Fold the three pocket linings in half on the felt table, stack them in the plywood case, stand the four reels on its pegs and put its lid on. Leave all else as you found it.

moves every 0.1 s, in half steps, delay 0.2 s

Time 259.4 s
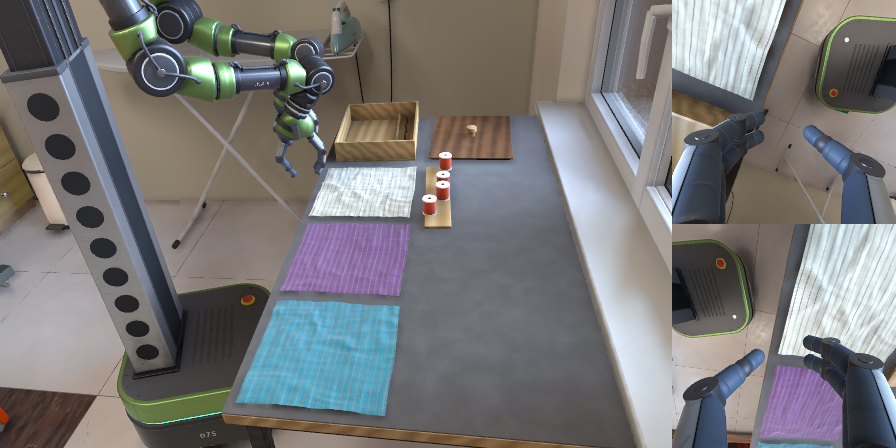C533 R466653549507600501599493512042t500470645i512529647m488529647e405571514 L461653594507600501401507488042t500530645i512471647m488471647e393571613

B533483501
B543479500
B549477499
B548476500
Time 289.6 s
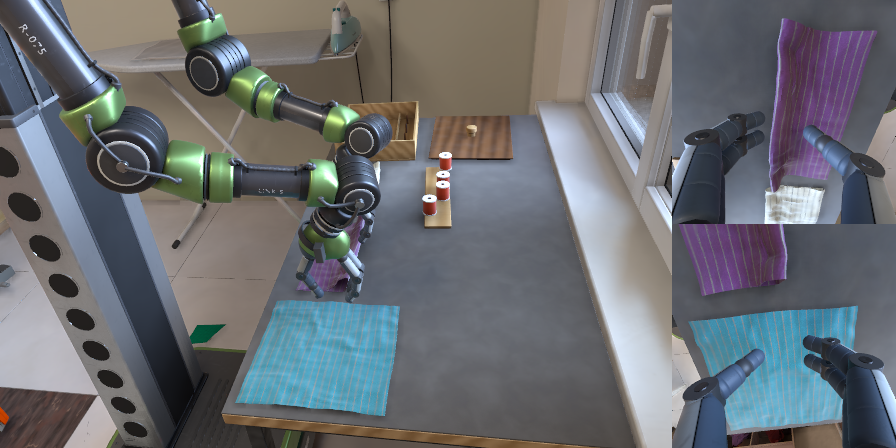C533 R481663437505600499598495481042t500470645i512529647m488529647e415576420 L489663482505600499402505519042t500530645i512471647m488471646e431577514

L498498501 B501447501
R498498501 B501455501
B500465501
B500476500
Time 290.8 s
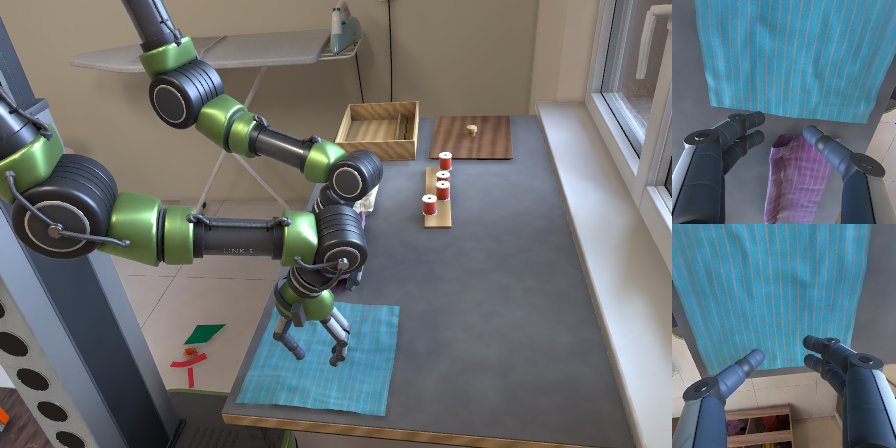C533 R475663406505600499598495482042t500470645i512529647m488529647e410576391 L483664452505600499402505518042t500530645i512471647m488471646e425577486

R480552470501502508500 L486552469503502507500
R481560471501502508500 L489558470503502507500
R486558478 L490556478
R489550485 L492548486
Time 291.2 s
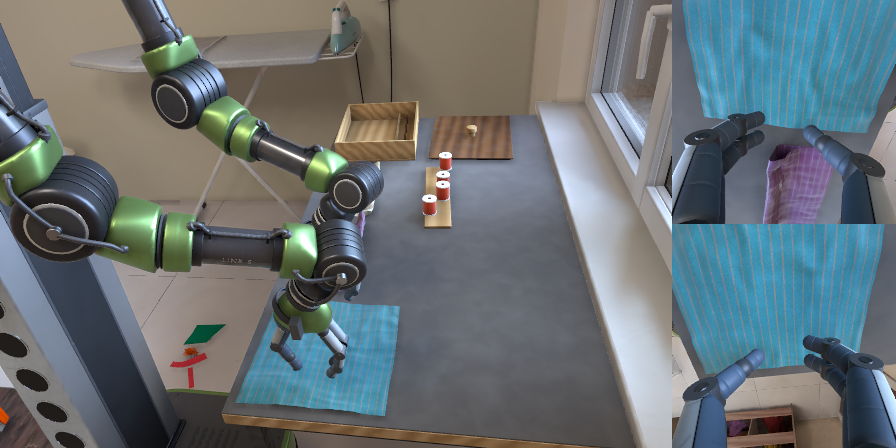C533 R473669402502600500598498481042t500470645i512529647m488529647e413575390 L482669448502600500402502519042t500530645i512471647m488471646e431575481

R492532493 L493532494
L495516498
hold
hold
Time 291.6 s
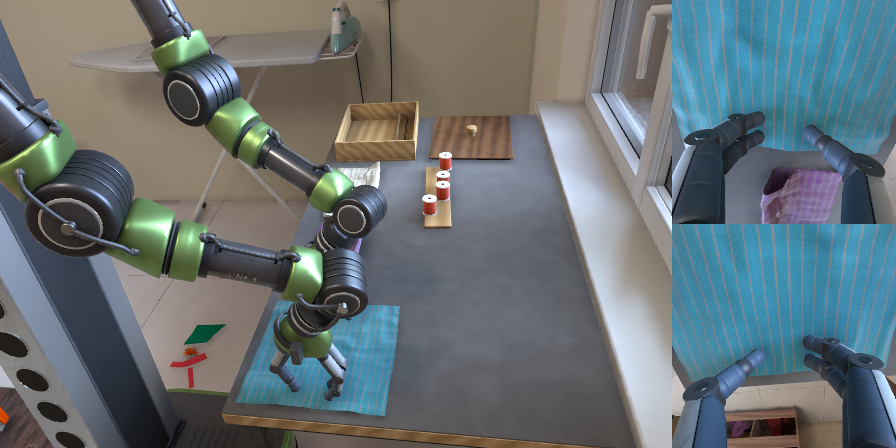C533 R472676400500600500598500480042t500470645i512529646m488529646e416574390 L481676445500600501402500520042t500530645i512471646m488471646e435573478

hold
hold
Rt500504500i500495500m500495500 Lt500496500i500505500m500504500
R496506502 L497504499
Lm500504500
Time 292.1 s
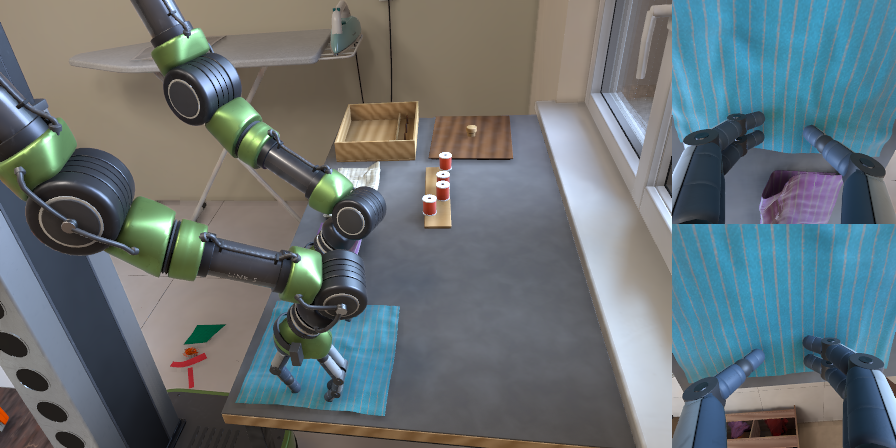C533 R472676400500600500598500480042t500470645i512529646m488529646e416574390 L481676445500600501402500520042t500530645i512471646m488471646e436573478

R496506500t500505500i500495500m500495500 Lt500495500i500505500m500504500
Ri500495500m500495500 Lm500504500
Rt500505500 Li500505500m500504500
Rt500499500i500495500m500495500 Lt500501500m500504500
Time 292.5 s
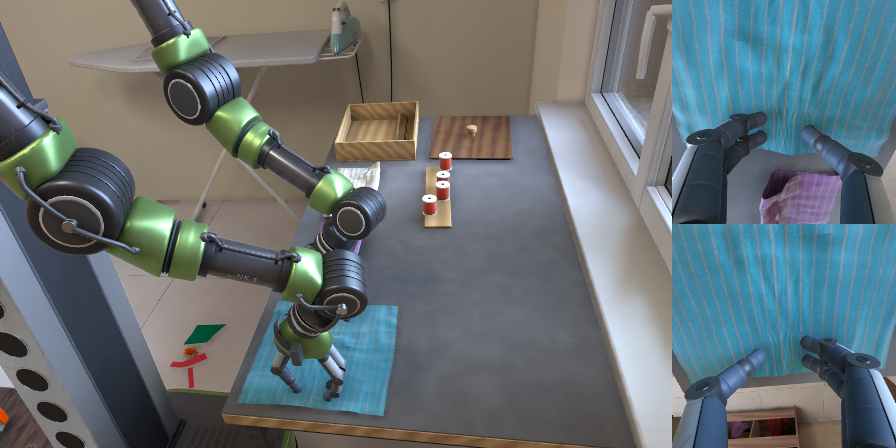C533 R472676400500600500598500480036t500472645i512525647m488526646e417574390 L481676445500600501402500520036t500527645i512474646m488475646e436573478

Ri500495500m500495500 Lt500501500i500505500m500504500
Ri500495500m500495500 Lm500504500
Ri500495500m500495500 Li500505500m500504500
Ri500495500m500495500 Lm500504500
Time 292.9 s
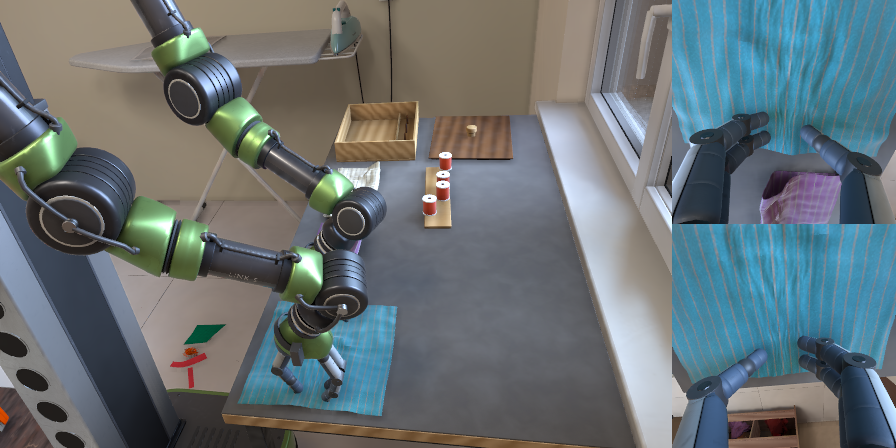C533 R472676400500600500598500480033t500472645i512522647m488522647e417574390 L481676445500600501402500520033t500528645i512476646m488479646e436573478

Ri500495500m500495500 Li500505500m500505500
Ri500494500m500495500 Li500505500m500505500
Rm500495500 Li500505500m500505500
Ri500494500m500494500 Li500505500m500505500
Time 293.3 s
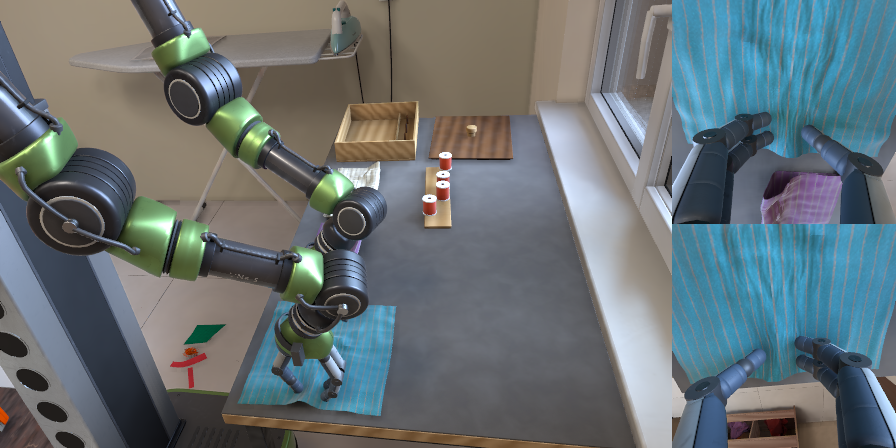C533 R472676400501600500598499480031t500471645i512519647m488519647e417574390 L481676445501600500402500520030t500528645i512479647m488483647e436573478

Ri500494500m500494500 Li500505500m500505500
Ri500494500m500494500 Li500505500m500505500
Ri500494500m500494500 Li500505500m500506500
Ri500493499m500494499 Li500505500m500506500
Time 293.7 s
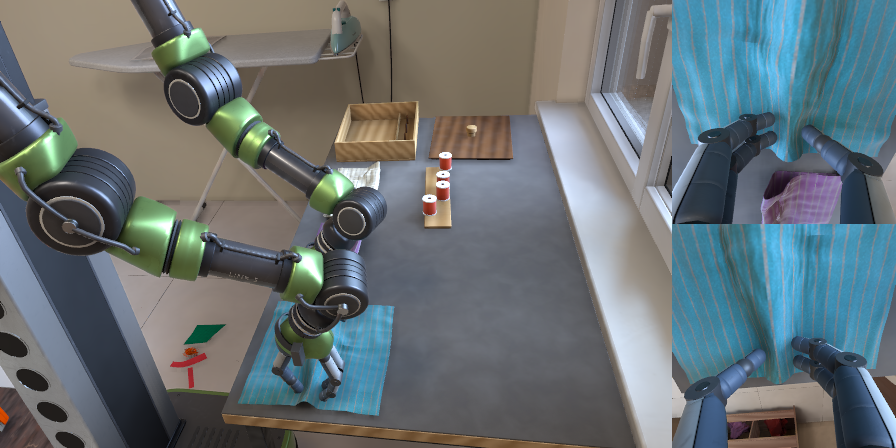C533 R473676400501600500598499480027t500471645i512515647m488515647e417574390 L481676445501600501402501520026t500528645i512483647m488487647e436573478

Rt500504499i500496498m500496498 L495506502i500505500m500506500
Rt500512497i500490496m500491496 Li500505500m500500499
Rt500520494i500486494m500486494 Li500506500
Rt500520493i500486494m500486494 Li500506500
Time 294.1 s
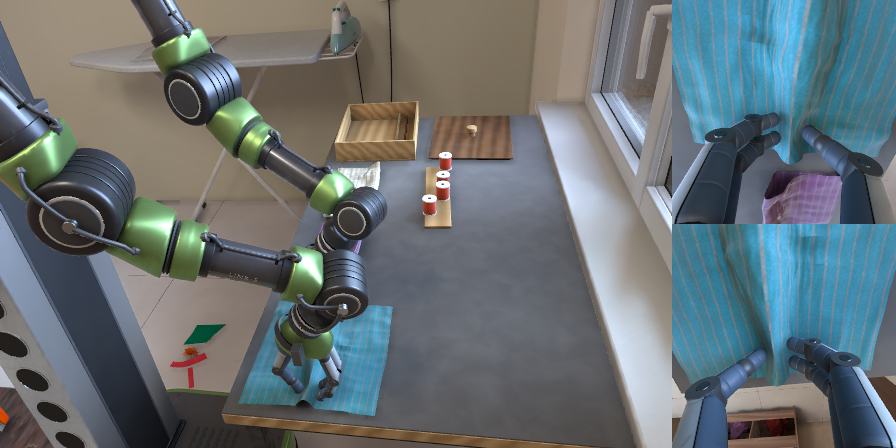C533 R472677400500600500598500480018t500474644i512510646m488510645e417574390 L481676445501600501402501520022t500528645i512488647m488490647e436573478

Rt500516494i500489495m500489495 Lt500493498i500506497m500507498
Rt500510496i500491496m500491497 Lt500485496i500511495m500513496
Lt500479492i500515492m500518493
Ri500491497 L499502503500500500500t500482493
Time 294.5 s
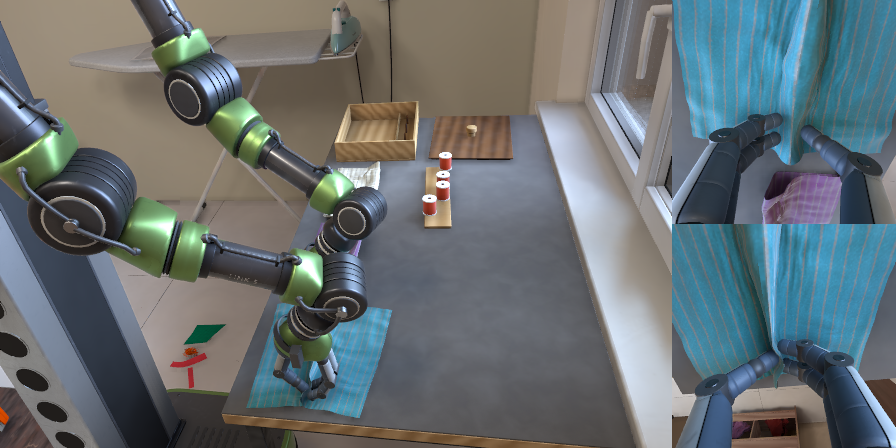C533 R472677400500600500598500480000t500486641i512501642m488501642e417574390 L481677445500600500402500520013t500524644i512493645m488494645e436573478

Rt500511497i500491497 Lt500487496i500510497m500510496
Rt500511496m500491496 Lm500510496
Rt500512496i500490496
Rt500512495m500490496 Lt500488495i500509496m500511495
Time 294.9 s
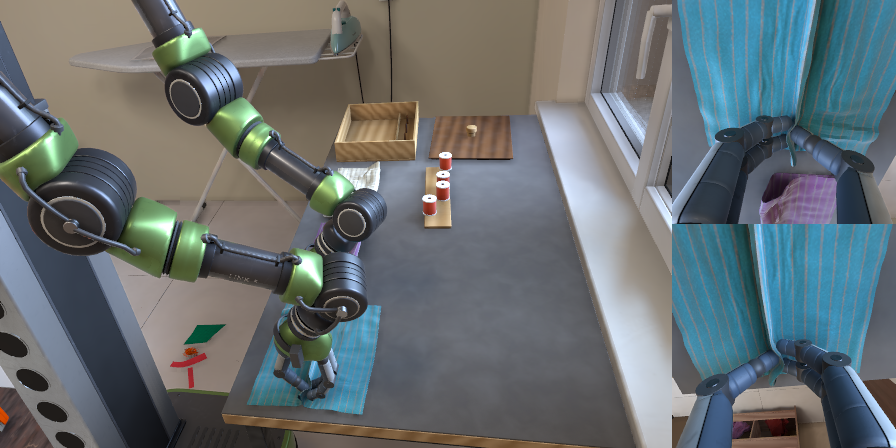C533 R472677400500600500598500480000t500487642i512501644m488501643e417574390 L481677445500600500402500520000t500515642i512500643m488501643e436573478

Ri500489495 Lt500487495i500510496m500512495
Rt500513495
R496492502m500490495 L496492502
R495478504499500498500 L495478504499500498500t500486494i500510495m500512494
R492464506t500514494i500489495m500489495 L494464505t500485494
R492456506498502496500 L492456506498500496500m500512494
R492460506i500488494 L491462504i500510495
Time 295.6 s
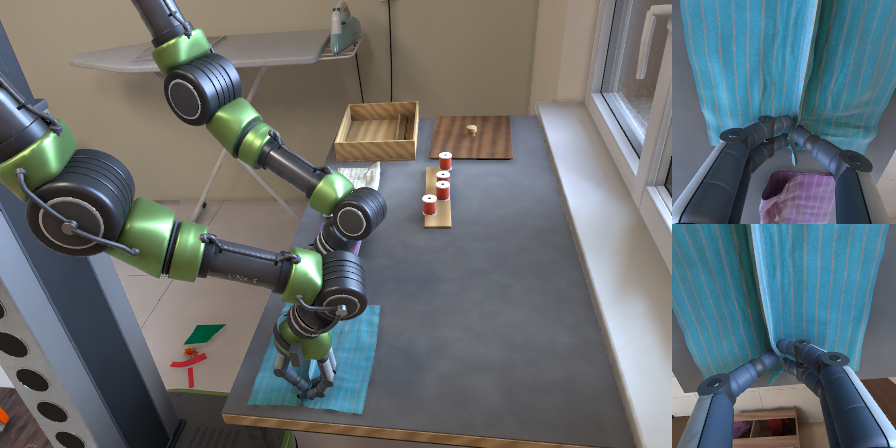C533 R471675400500600500598500480000t500487643i512501644m488500644e414575390 L481675445500600500402500520000t500515643i512501644m488502644e433574479

L495474502
R496488502
Li500510495
hold
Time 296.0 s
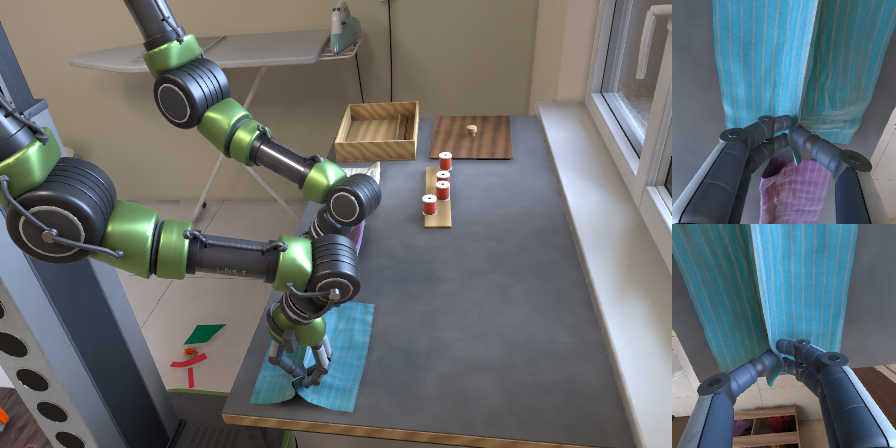C533 R470670401502600500598498479000t500486643i512500644m488500644e409576390 L480670446502600500402502520000t500515643i512501644m488502645e429576482

hold
hold
hold
hold
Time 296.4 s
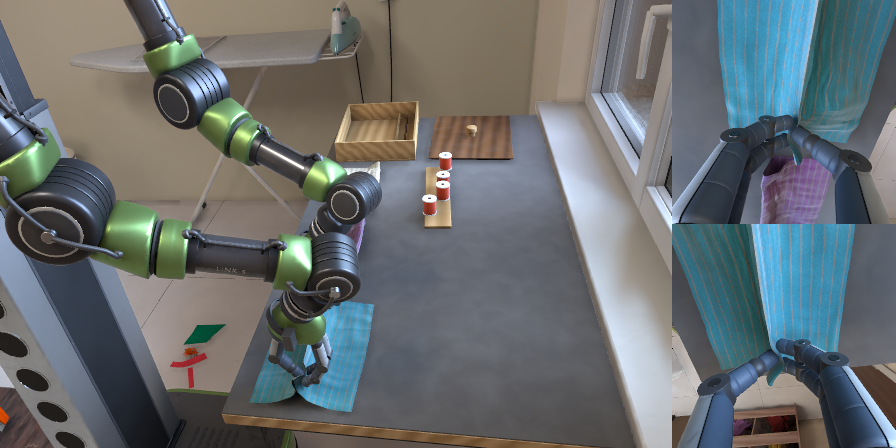C533 R471670401501600500598499479000t500486643i512500644m488500644e409576390 L480670446502600500402502520000t500515643i512501644m488502645e429576482

R499498498
hold
hold
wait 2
R490484502498498495500 L490484502498502496500
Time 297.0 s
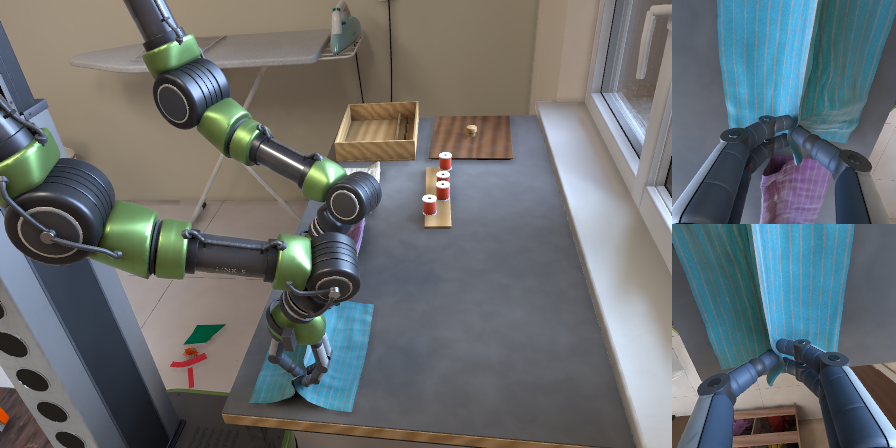C533 R471670401501600500598499479000t500486643i512500644m488500644e409576390 L480670446502600500402502520000t500515643i512501644m488502645e429576482

R478466505498498490500 L480466505498502490500
R457442511496498482500 L458442510497500484500
R435424516496498477500 L437424515495500478500
R411416520494500472500 L413416522495500474500
R396420523494500472500 L397420524494500472500m500513493
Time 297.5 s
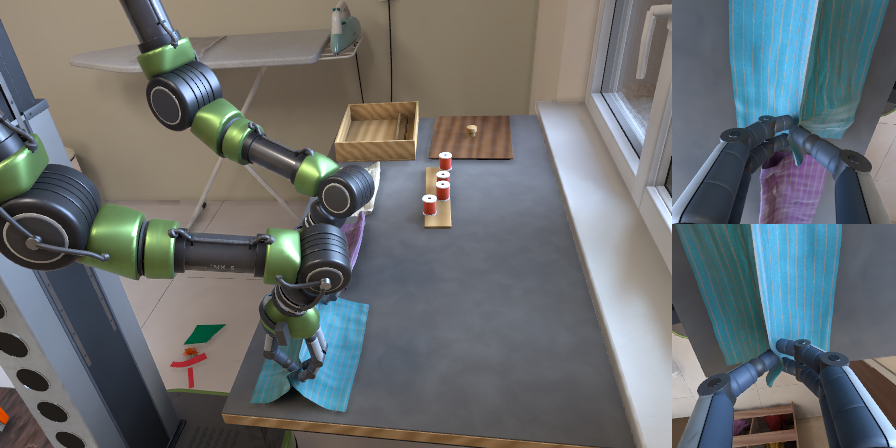C533 R467664402507600499598492480000t500486643i512500644m488500644e396579389 L477664446507600499402507520000t500515643i512501644m488502645e418579488

R400440521494500476500 L403440524494500476500i500510495
R422468517496500482500 L423466519494500483500
R472506506499500494500 L473506508498500495500
R520540495502500504500 L518540496500500504500
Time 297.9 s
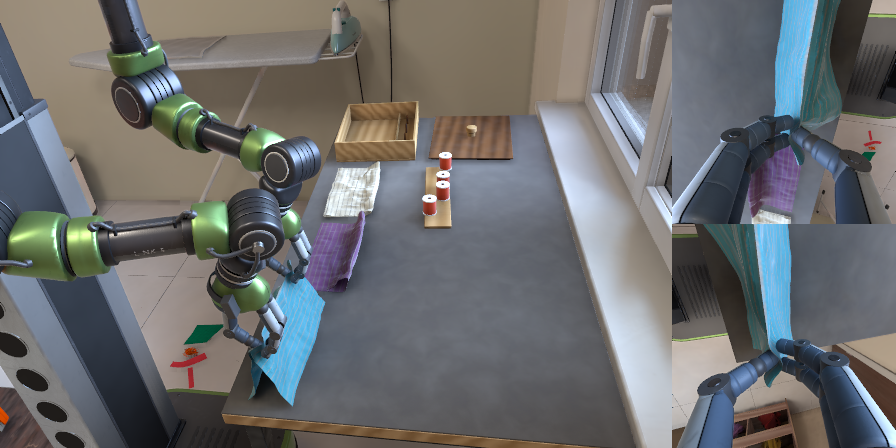C533 R453653405522598496596478481000t500486643i512500644m488500644e373579385 L462653449521598496404521520000t500515643i512502644m488502645e399579501

R555562486503500512500 L556562488503500512500
R571570483503500516500 L571570483505500515500
R573568482504500518500 L573568482506500517500
R571562483504500518500 L571562483503500516500
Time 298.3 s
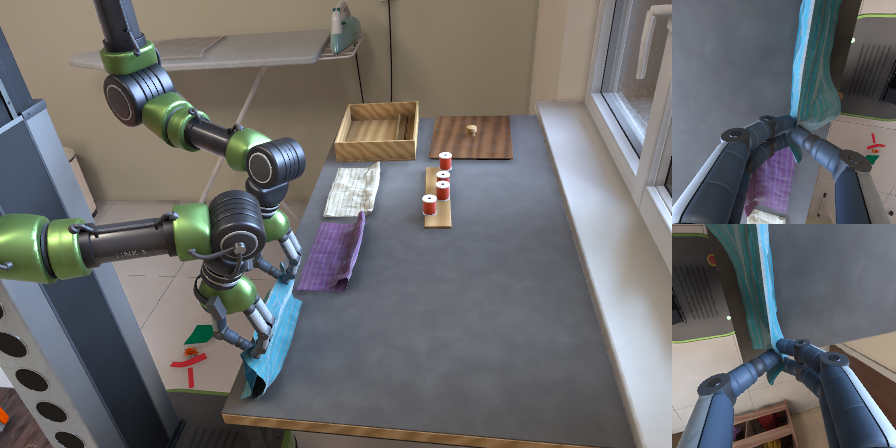C533 R455658404520598496596479481000t500486643i512500644m488500644e381580387 L464658449520598496404520520000t500515643i512502644m488502645e405580496

R570554484503500516500 L570556484503500516500
R567550483503500516500 L568550485503500516500
R561542486504500514500 L562542487504500514500
R552534488503500512500 L552534490503502512500
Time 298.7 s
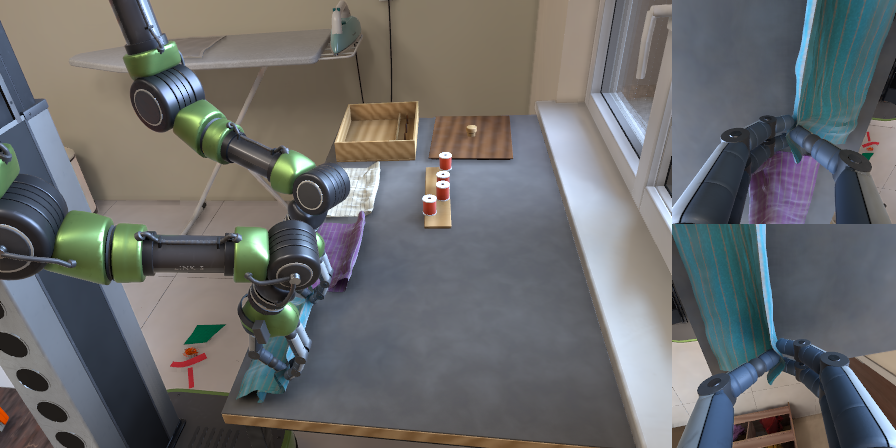C533 R466669402511599498597489480000t500486643i512500644m488500644e401578389 L476669446510599498403510520000t500515643i512502644m488502645e422578485

R533522492 L532522494
hold
hold
R497498499500500500500 L498498501
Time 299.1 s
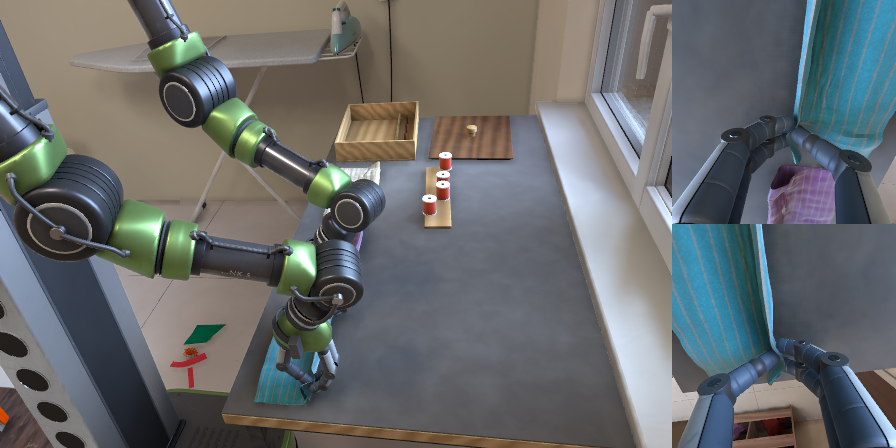C533 R474674400504600499598496480000t500486643i512500644m488500644e414575390 L484674445504600499402504521000t500515643i512502644m488502645e434574479

hold
hold
R500500500
Rt500509496i500496497m500497497 Lt500490497i500502498m500505497
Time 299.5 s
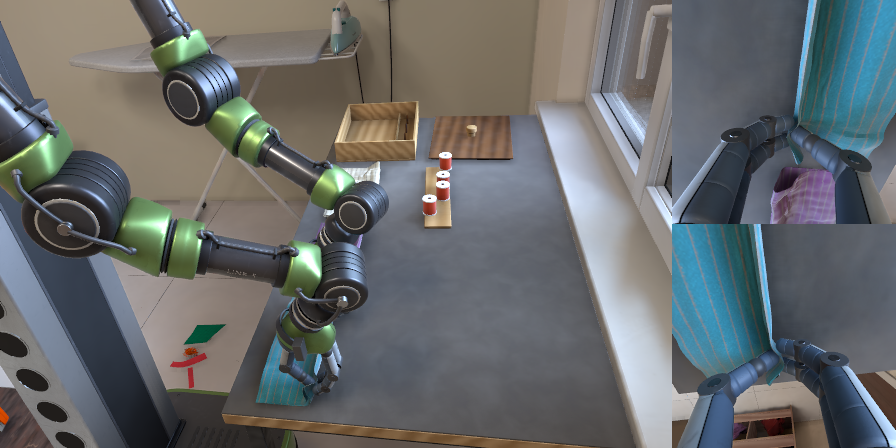C533 R474674400504600499598496480000t500486643i512500644m488500644e415575390 L484674445504600499402504521000t500515643i512502644m488502645e435574479

Rt500499501i500510501m500510501 Lt500500501i500488502m500489501
Rt500492502i500519502m500520502 Lt500506503i500479503m500479502
Rt500490503i500521502m500521503 Lt500509503i500478503m500478502
Ri500515502 Lt500508502
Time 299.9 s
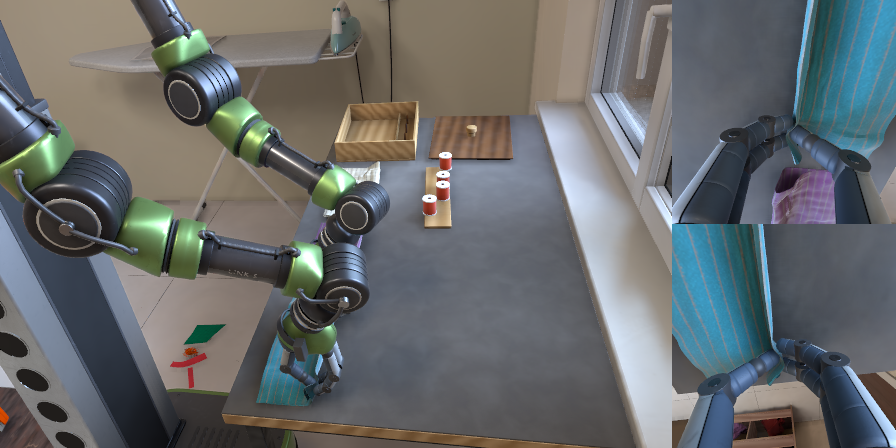C533 R475674400504600499598496480000t500487642i512504644m488503644e415575390 L484674445504600499402504521000t500514643i512497644m488497645e435574479

Rt500496501i500507501m500507501 Li500493500m500493500
Rm500502500 Lt500501500
hold
hold
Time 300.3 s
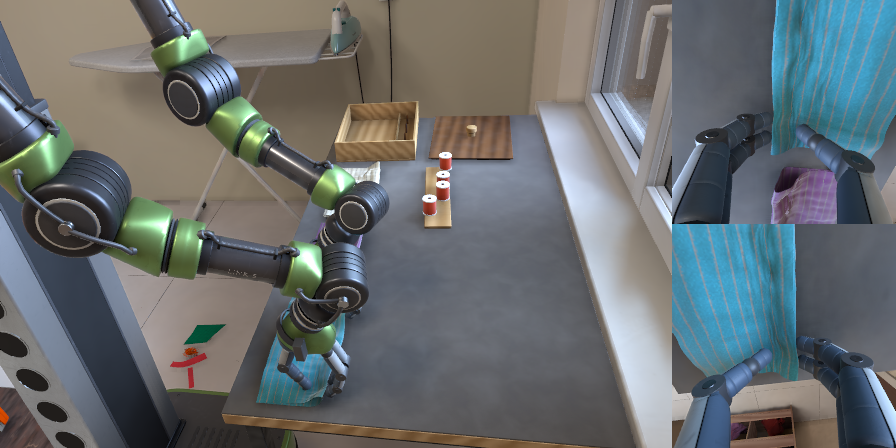C533 R475674400504600499598496480026t500478645i512521647m488521647e415575390 L484674445504600499402504521027t500522646i512479647m488479647e435574479

R498496501
L498496501
R498494501
R498492501 L498492501
R498488501 L498488501
